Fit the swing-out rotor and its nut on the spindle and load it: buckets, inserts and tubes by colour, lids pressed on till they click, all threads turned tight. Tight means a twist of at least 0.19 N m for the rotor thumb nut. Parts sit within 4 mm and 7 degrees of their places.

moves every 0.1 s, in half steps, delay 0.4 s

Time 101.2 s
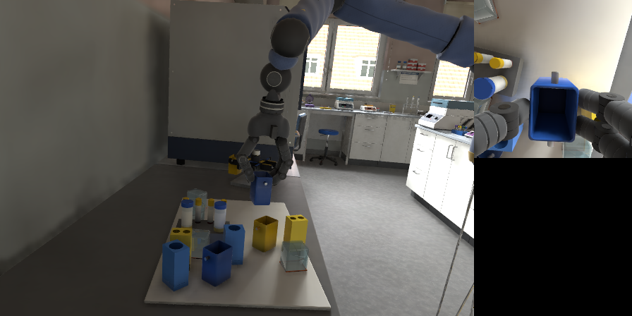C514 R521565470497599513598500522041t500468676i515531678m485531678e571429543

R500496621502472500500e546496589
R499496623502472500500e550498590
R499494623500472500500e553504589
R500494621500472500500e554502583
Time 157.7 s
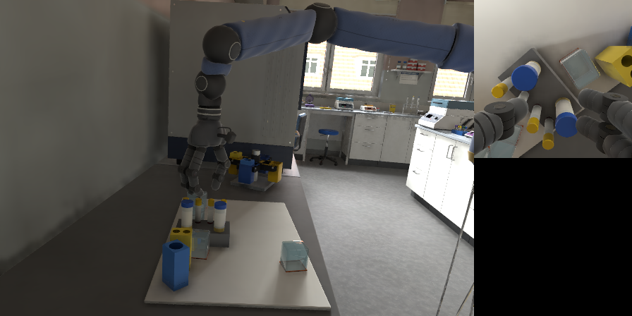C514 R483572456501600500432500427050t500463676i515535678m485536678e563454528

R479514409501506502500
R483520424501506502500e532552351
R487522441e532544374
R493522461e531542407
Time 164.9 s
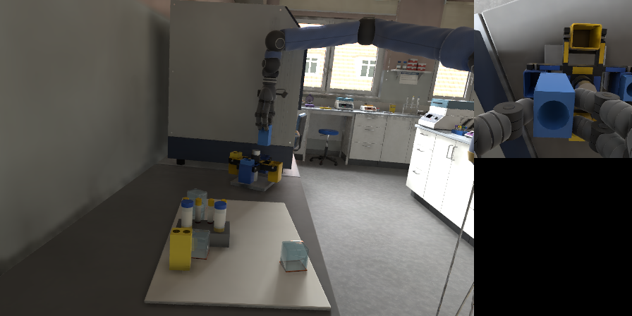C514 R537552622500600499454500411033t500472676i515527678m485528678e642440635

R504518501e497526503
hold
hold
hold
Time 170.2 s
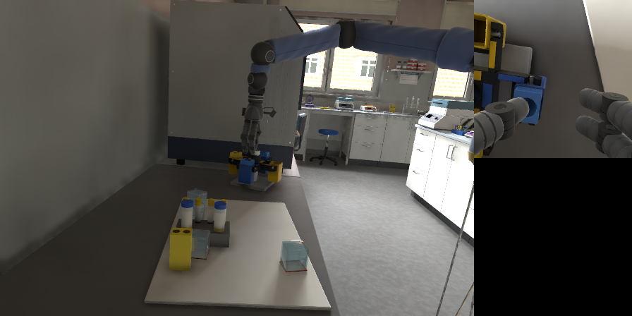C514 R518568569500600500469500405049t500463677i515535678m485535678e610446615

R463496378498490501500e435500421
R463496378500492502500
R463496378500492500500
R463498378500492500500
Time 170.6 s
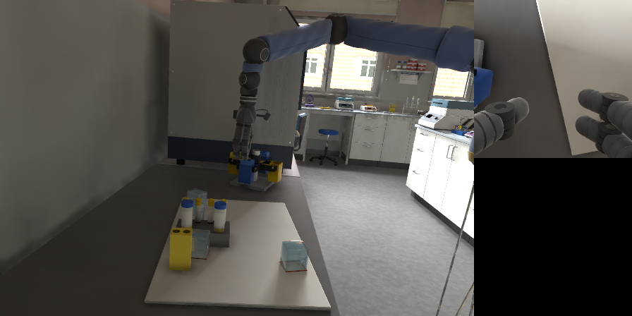C514 R510568546500600500474500403049t500463677i515535678m485535678e598445604

R462498378500492502500e443506402
R463500380500490502500
R463498378500490502500
R463500378500492502500
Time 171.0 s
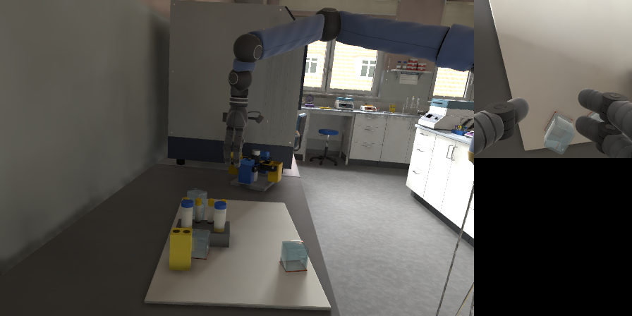C514 R501568520501600500480500402049t500463677i515535678m485535678e584445585

R463500378500492502500e458512385
R463504378500492500500
R463504378500492502500
R463508378500490502500
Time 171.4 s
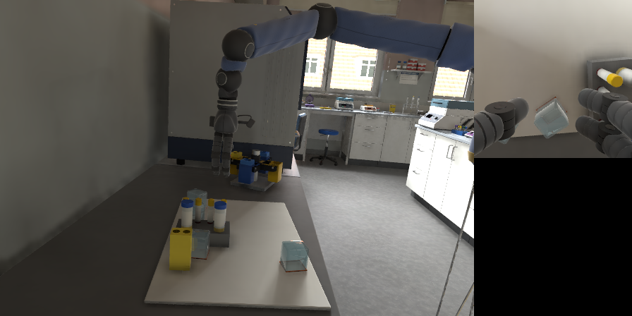C514 R492569491500600500488500401049t500463677i515535678m485535678e571447558

R463510380500490502500
R464514382501492502500e485530358
R468514392501492502500
R472516403500492502500
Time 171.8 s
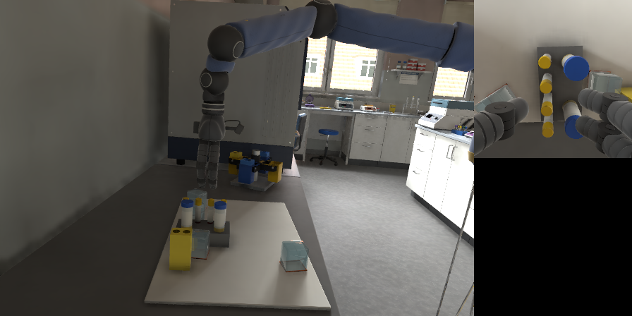C514 R484570468501600500493500400049t500463677i515535678m485535678e565449538

R477522423500494502500
R481524440
R489528458500498502500
R493526476
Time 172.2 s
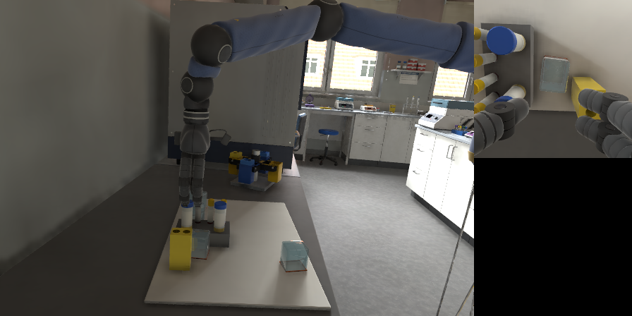C514 R475575442501600500500500400049t500463677i515535678m485535678e562457503

R498516489
R503504495
hold
hold
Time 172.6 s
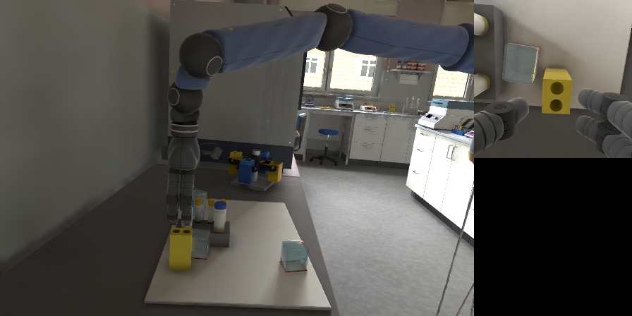C514 R472581432501600500502500400049t500463677i515535678m485535678e562464489

hold
hold
R504500499
R504500501
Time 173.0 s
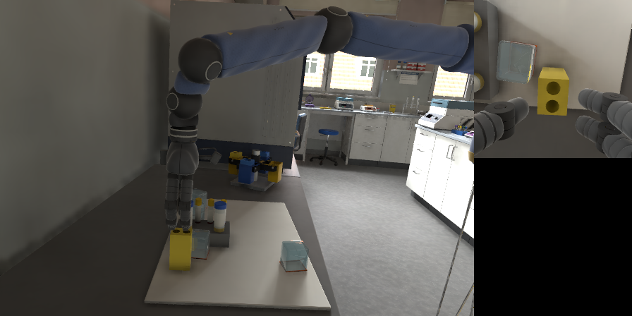C514 R472582432500600500502500400049t500463677i515535678m485535678e562465488

hold
hold
hold
R507518498502498500500
R509538498
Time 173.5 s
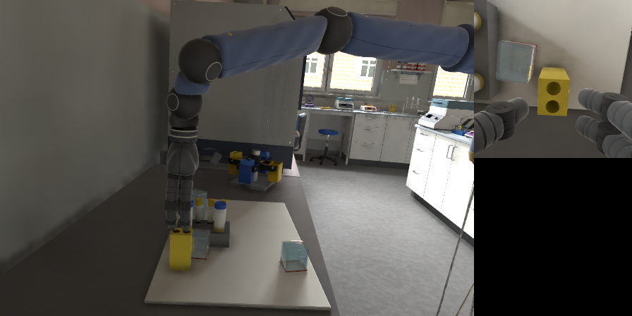C514 R472582432500600500502500400049t500463677i515535678m485535678e562465489

R507546498
R504540499500500502500t500504500i500495500m500496500
R504524499t500512500i500488500m500488500
R504508501t500512500i500488500
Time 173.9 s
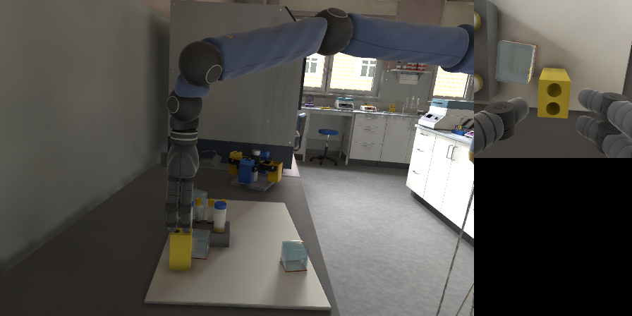C514 R472585432500600500503500400049t500463677i515535678m485535678e562466488

R504500499t500501500i500499500m500499500
Rt500503498i500497498m500498499
R504502499t500509496i500493497m500494497
Rt500515495i500489497m500490497
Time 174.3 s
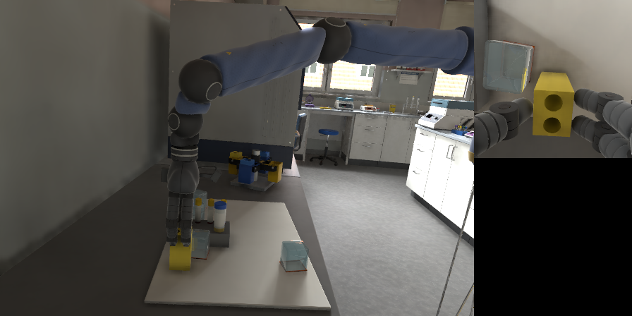C514 R472592432500600500503500400035t500471677i515528679m485528678e562471488

Rt500513496
Rt500514496i500489497m500490497
R504494499
R504474499
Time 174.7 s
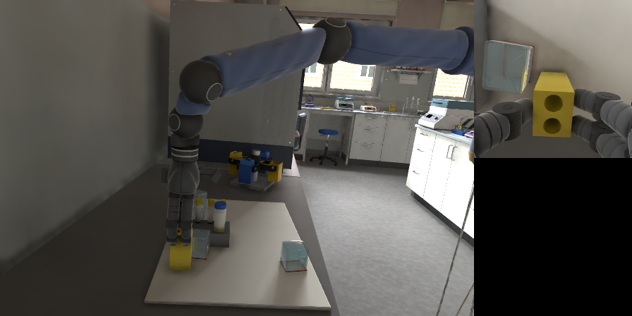C514 R472592432499600500503500400033t500472676i515527678m485528677e562472488

R504450499
R504426501e503458495
R507414504
R510414511500498498500
R514426520500496498500
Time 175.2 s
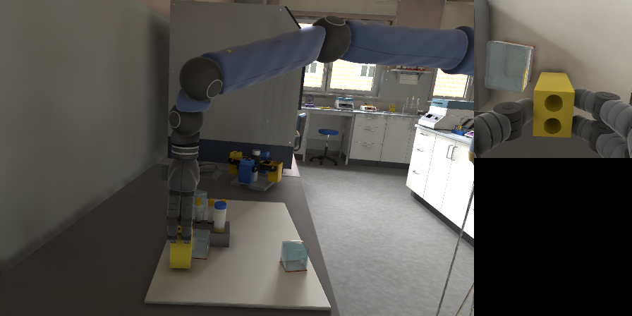C514 R472588432499600500503500400033t500472676i515527678m485528677e562468489

R518440529500494500500
R521448540500492500500
R527452550500490498500
R531454559500490498500
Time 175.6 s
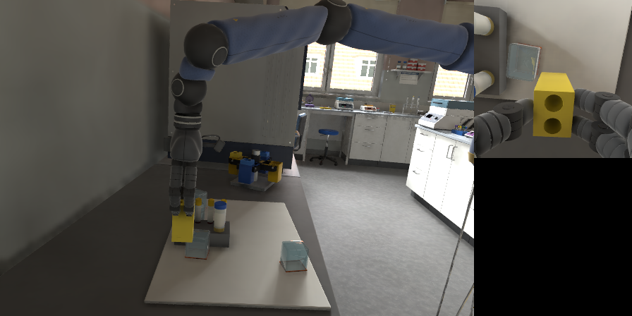C514 R474571434499600500505500400033t500472676i515527678m485528677e562455495

R537460570500488498500e507460576
R541462580500484498500
R544468589500482498500
R547476596500482498500
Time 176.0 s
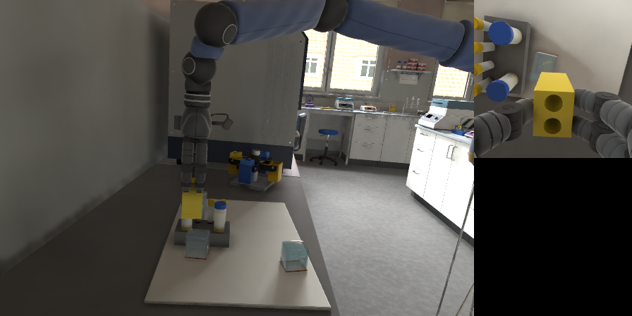C514 R478562443499600500511500401033t500472676i515527678m485528677e563448506

R548480600500482498500
R549486602500480498500e528478599
R552490607500478498500e533478601
R554490610502478499500e538482600
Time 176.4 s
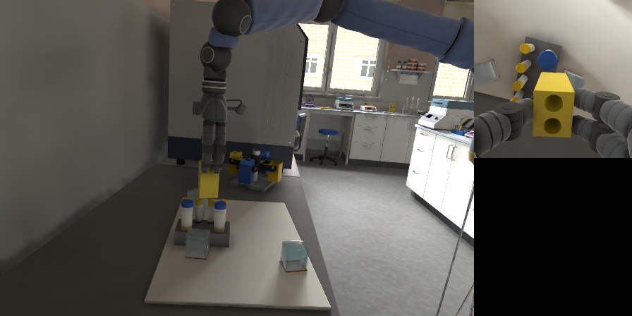C514 R487555464499600500524500403033t500472676i515527678m485528677e567436534

R553492612502480499500e544484601
R553496612500480498500e546490600
R553496612500478498500e549494596
R553498612500478498500e552496593
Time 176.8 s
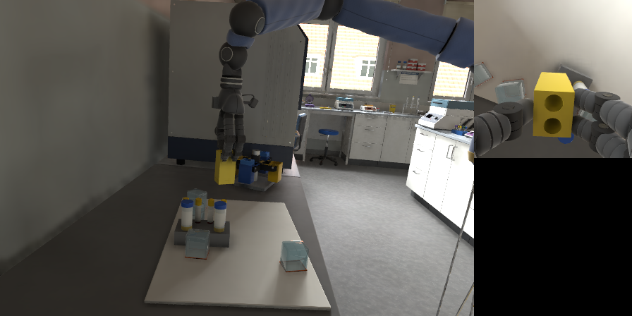C514 R497553484499600500537500407033t500472676i515527678m485528677e573432552

R553496612500480500500e557494590
R553496612502480499500
R554496610502478499500
R554498610500478498500
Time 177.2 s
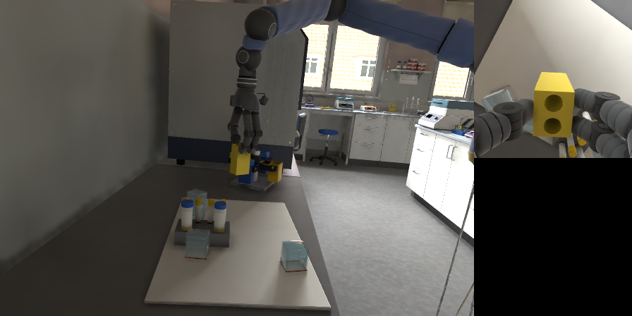C514 R508553509499600500552501414033t500472676i515527678m485528677e583428575

R553498612500480500500e569506580
R553500612502480500500e571506575
R552498609502478500500e571510571
R554500610500478498500e572516569
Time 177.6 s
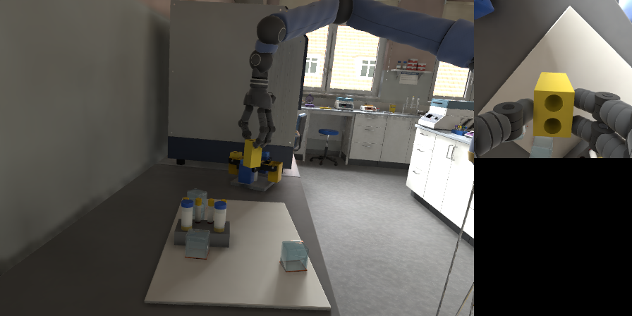C514 R519553533499600500565501424033t500472676i515527678m485528677e597427595

R554504610500480498500e573520565
R551506611502480499500e575524563
R551508611502480500500e576528559
R551510605502480500500
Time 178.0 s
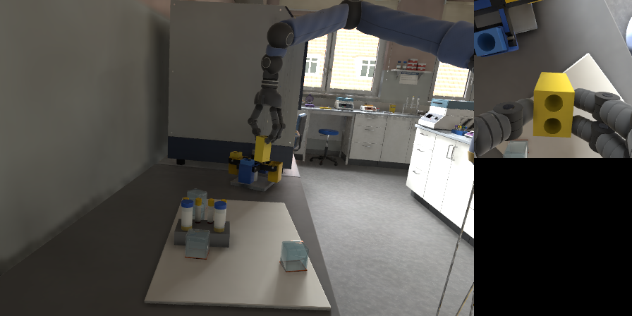C514 R530553558499600500576501435033t500472676i515527678m485528677e614428613

R546514591502482500500e566552551
R538518575502486499500e552554541
R525522551502490499500e527540523
R514520528e513530513
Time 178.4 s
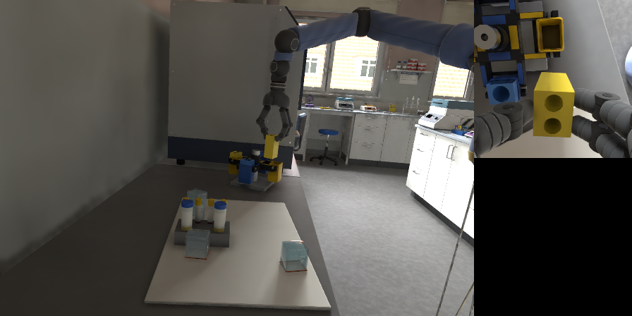C514 R543556585499600499586500449033t500472676i515527678m485528677e636434630

R508510510502498500500
R504500501
hold
hold
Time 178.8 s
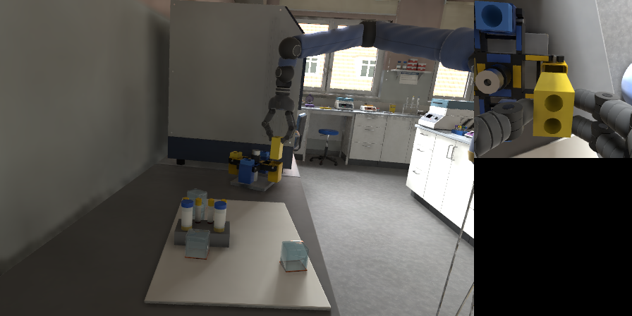C514 R548561597500600500590500456033t500472676i515527678m485528677e644442636

hold
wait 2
R501496496
hold
hold
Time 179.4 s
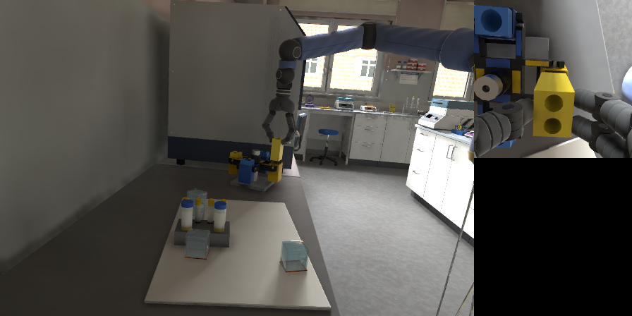C514 R549562598499600500590501457033t500472676i515527678m485528677e645444637

hold
R504498499
R505502497
R505506497498502500500
R503506497
R503506497
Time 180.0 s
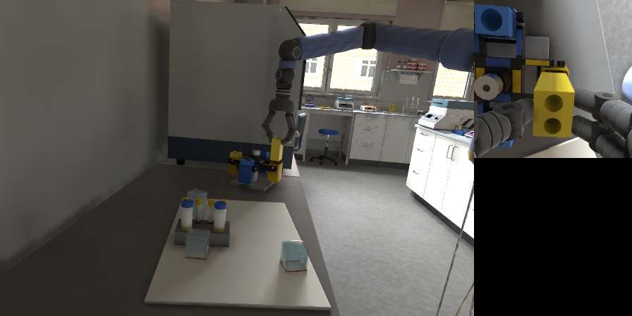C514 R549562598499600500590501457033t500472676i515527678m485528677e645444637

R503506497
R502508499
R502508499
R503506497e496516501
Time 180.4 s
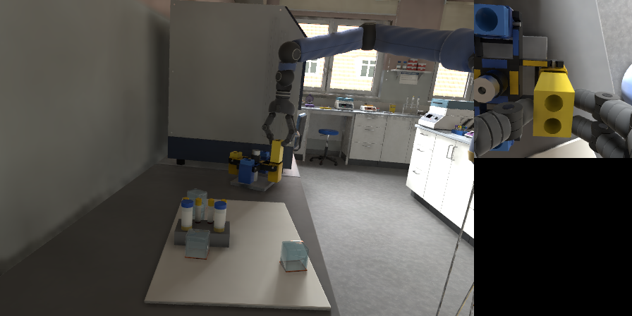C514 R549564598500600499590500456033t500472676i515527678m485528677e645445638

R503502497e498516501
hold
hold
hold
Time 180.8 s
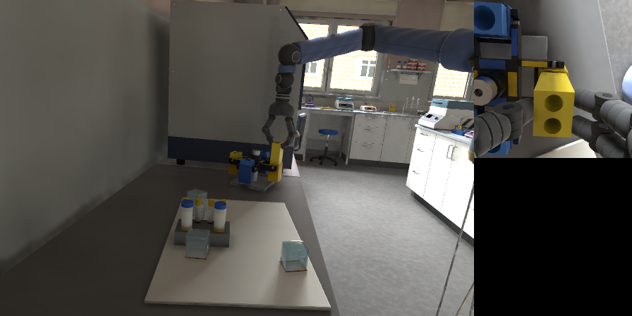C514 R549566598500600499590500456033t500472676i515527678m485528677e645446638

hold
R503518497
R503542497e488528499
R504558499e487544501
R502560499
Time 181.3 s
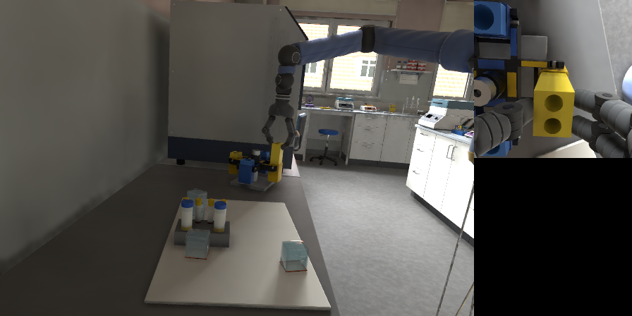C514 R549567598500600500590500456033t500472676i515527678m485528677e645448638

R502552499e490534500
R502534499e494532501
R503514497e498526501
hold
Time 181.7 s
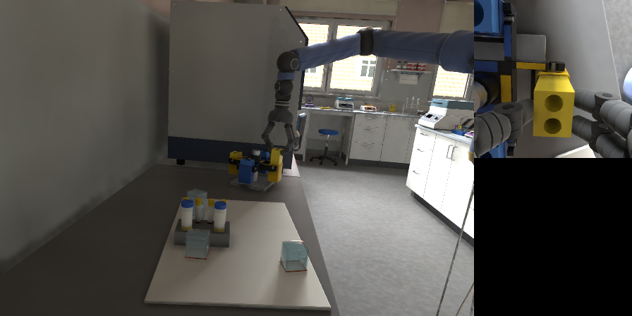C514 R549577598500600500590500456033t500472676i515527678m485528677e642454638

hold
hold
Rt500507498i500495499m500495499
Rt500500499i500499500m500499500
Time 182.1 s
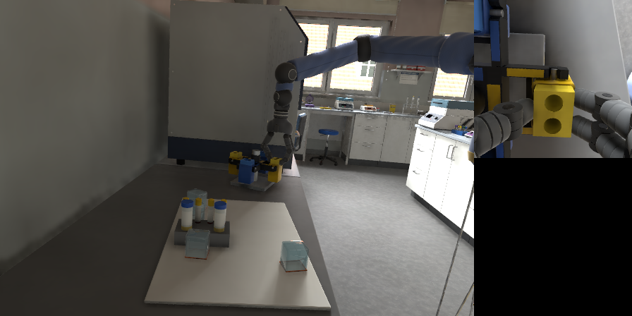C514 R549584598500600500590500456033t500472676i515527678m485528677e642458638

R502494499t500499500i500501500m500502500
Rt500498500i500503500m500503500
Rt500498500i500503500m500503500
hold
R501494496
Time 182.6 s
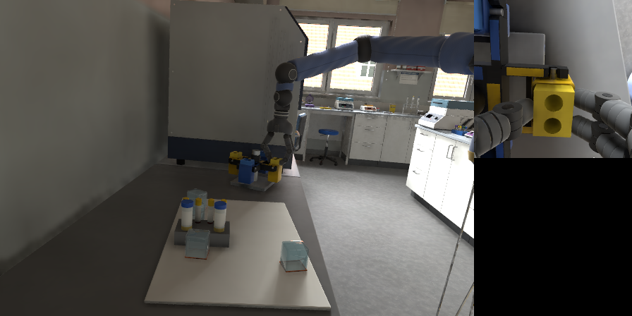C514 R549584598500600500590500456034t500471676i515528678m485528678e642458638

R499478494
R497460487
R489456471i500501500
R477462451i500499500
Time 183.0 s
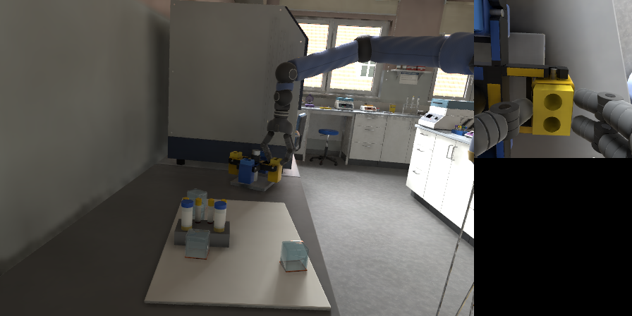C514 R549583598500600500590500456040t500468676i515531678m485531678e642458638

R463476431500500498500i500501500e437478464
R455488415500498498500t500499501i500501500e422480455
R447494403i500501500e414486446
R443496394500498500500e410490439
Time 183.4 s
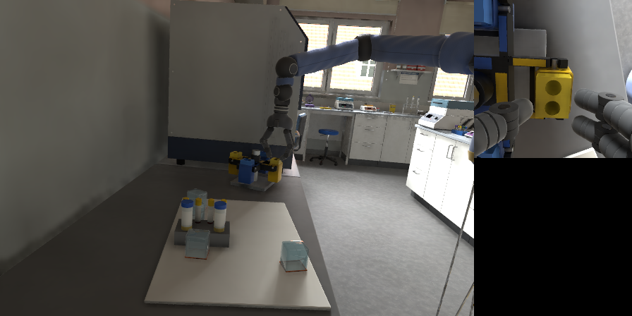C514 R548577595499600499590500456041t500468676i515531678m485531678e641457638

R442496391i500499500e413490436
R442494391500498502500e415492432
R444496392
R444496392
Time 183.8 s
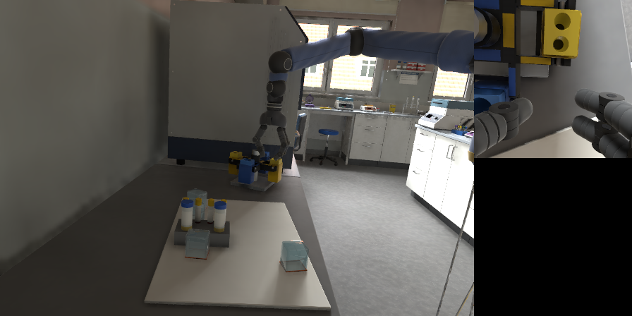C514 R538575578501600500590499457042t500467677i515532678m485531678e626452628

R441496393500498502500
R441496393e424504416
R442496391500498502500e427498410
R442496389500498500500
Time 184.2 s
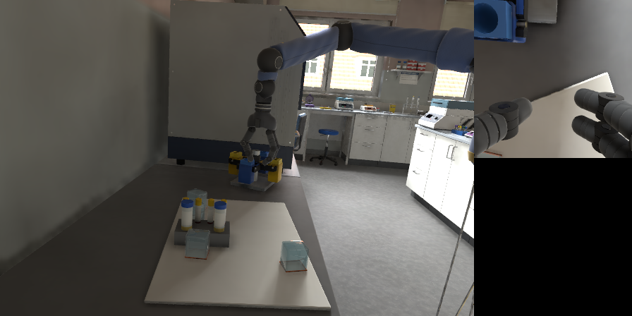C514 R524574555500600500591500458042t500467677i515531678m485531678e607449613

R442496391500498500500
R441496393500498502500
R441496393
R441496393500498502500e446510392
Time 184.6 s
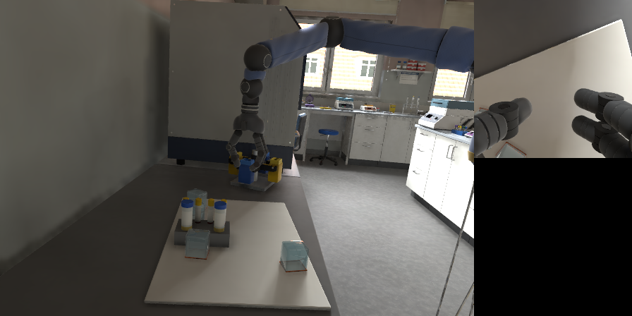C514 R509575529500600500591500459042t500467677i515531678m485531678e586449589

R442496391
R442496389501498502500
R442498389501498502500
R441498393500498502500
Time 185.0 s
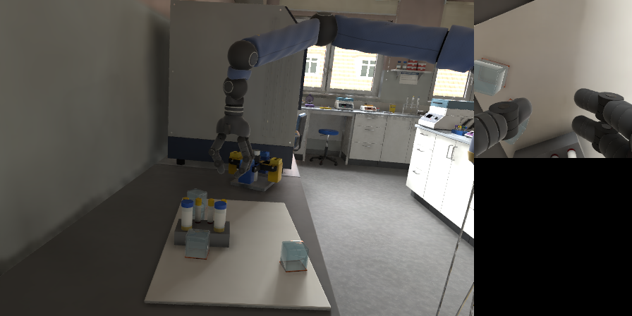C514 R496574506501600500592499460042t500467677i515531678m485531678e574451568

R444498398500498502500
R449498403
R462496425
R475496451e492514422
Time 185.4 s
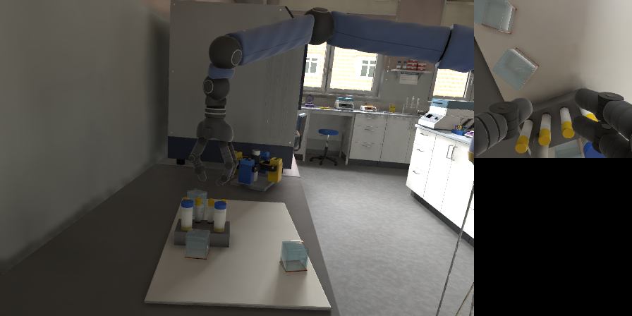C514 R484575486501600500592499461042t500467677i515531678m485531678e567453548

R489498477
R499496494500498502500
hold
hold
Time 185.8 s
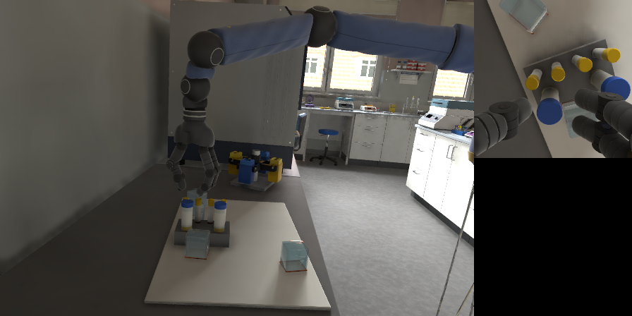C514 R472575465501600500593499462042t500467677i515531678m485531678e561457520

R501514496
R501532496501500502500
R503544497
R502544499
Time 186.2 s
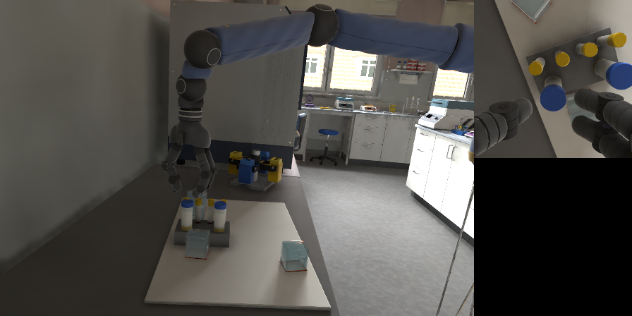C514 R471575463500600500593500463042t500467677i515531678m485531678e561457519

R502540499
R502532500t500505500i500496500m500497500
R502516500t500513500i500488500m500489500
R502504499t500513500i500488500m500489500
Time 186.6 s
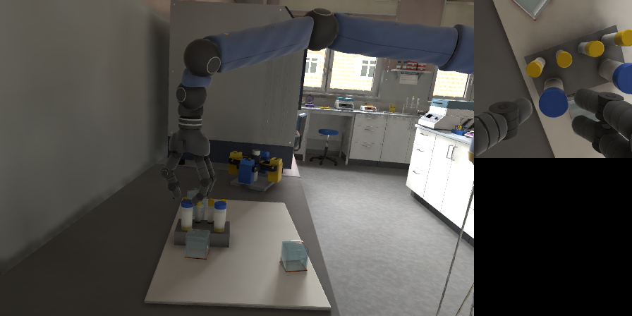C514 R471582463500600501593501463042t500467677i515531678m485531678e561463518

Rt500506500i500494500m500489500
R505500497t500504500i500495500m500496500
Rt500503499i500498499m500501500
Rt500507498i500496499m500499499
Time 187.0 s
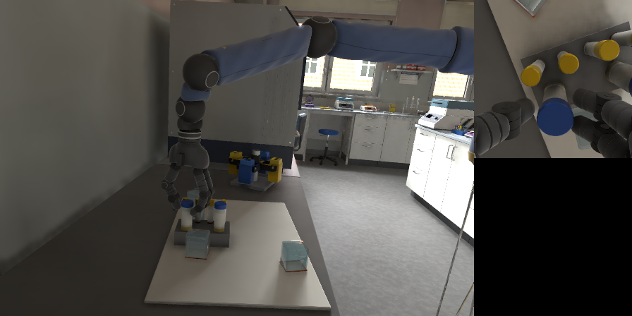C514 R471588463499600500593501463027t500475677i515524678m485526678e561466517

Rt500510496i500494498m500496498
Rt500510496i500492497m500494498
R502494499m500494498
R502472499t500509497i500491497m500494498
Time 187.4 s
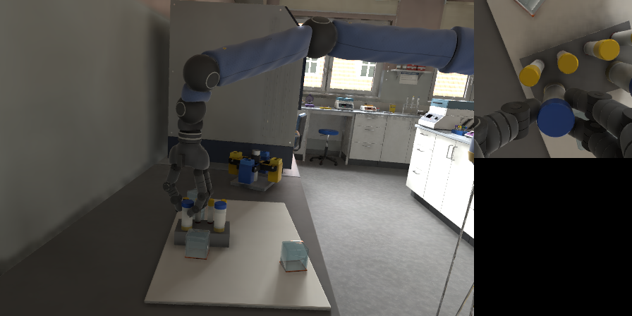C514 R471589463499600500593501463020t500478677i515520679m485521678e561466517

R504444499
R506414501
R507398506m500494498
R510402511
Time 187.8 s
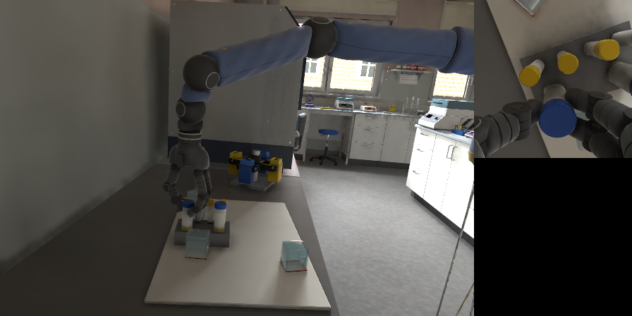C514 R471588463499600500593501463018t500480676i515521678m485521678e561465517

R511414521500502498500e507454512
R514428534e510458527
R520440546500502500500e510454535
R525458557e514452544
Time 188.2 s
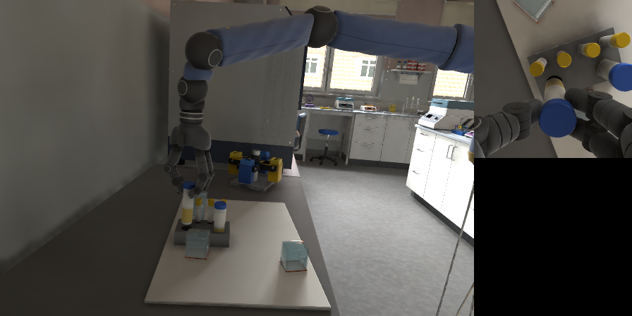C514 R471573464499600500593501463018t500480676i515521678m485521677e562456521

R528470564500502498500e517468556
R534484580500504498500e518486572
R539492596e524494590
R543496611500504500500e531496604
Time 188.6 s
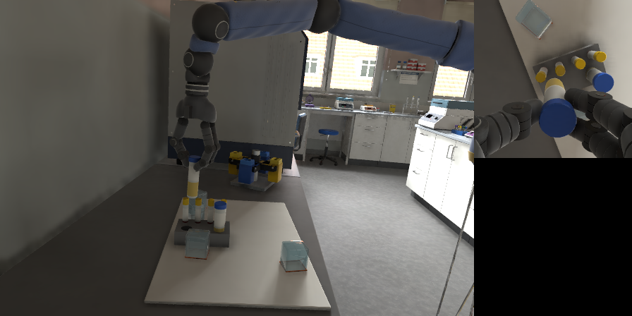C514 R475556472499600500592501462018t500480676i515521678m485520677e566441533

R546498618499506498500e535498603
R547496620500506498500
R548496618500504498500
R548496616500504500500
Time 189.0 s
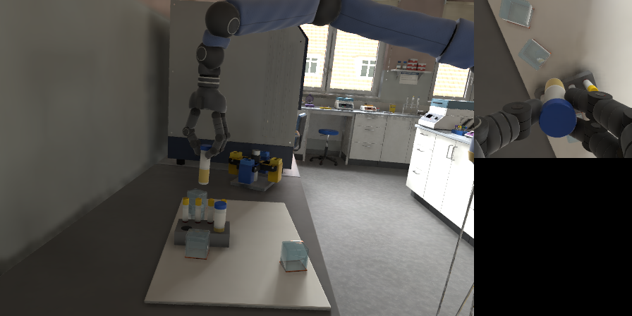C514 R482554491499600500592501460018t500480676i515521678m485520677e572437554

R546496618500504500500e550502590
R547496620500504498500e552498582
R547496620500506498500
R547496620
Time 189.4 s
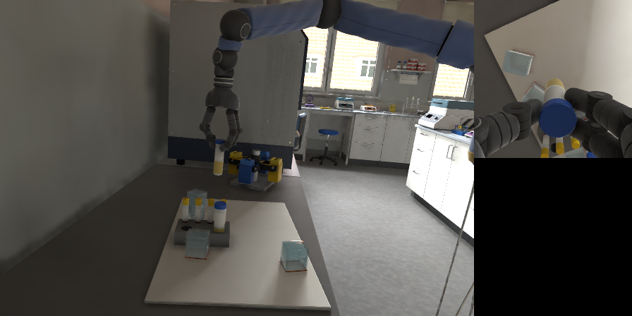C514 R492554518499600500590501456018t500480676i515521678m485520677e582436578

R547498620502504499500
R546498618502504499500e558508567
R546496616500506500500e560508566
R546496616500506500500e561508562
